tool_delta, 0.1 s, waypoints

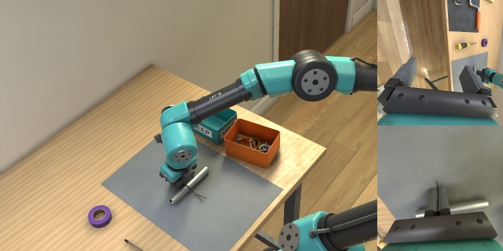R -154 1061 866, -15 98 16, 72 0 70, 1. L 47 912 453, -65 76 5, -45 -44 77, 94. Camera 1879, -8 70 71, 99 11 0

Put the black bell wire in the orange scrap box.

R505503474500501500499 L500500500
